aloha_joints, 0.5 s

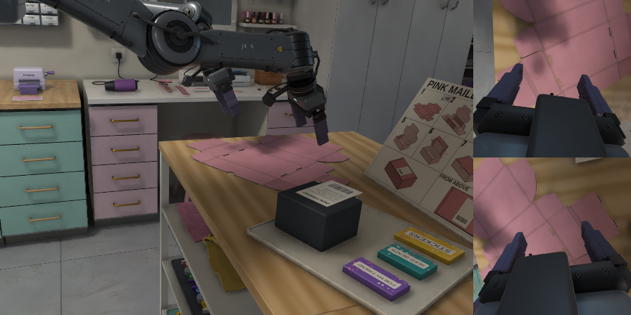R joints 55 3 -23 40 -45 -55 61, 743 -101 981, 41 18 -89, 6 -98 -17, 94. L joints 63 34 -74 86 -60 -29 122, 610 131 981, 41 -20 -89, -10 -98 17, 94. Torso joints 531. Base. Camera 162 -1034 1276, 35 87 -33, 93 -36 6
[1.103, 0.595, -1.285, 1.497, -1.049, -0.511, 2.129, 1.00, 0.960, 0.053, -0.409, 0.701, -0.790, -0.960, 1.065, 1.00, 0.531, 0.000, 0.000, 0.000]

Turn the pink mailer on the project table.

[0.979, 0.620, -1.358, 1.492, -0.723, -0.602, 1.940, 0.32, 0.842, 0.099, -0.561, 0.757, -0.554, -0.783, 0.984, 0.27, 0.531, 0.000, 0.000, 0.000]
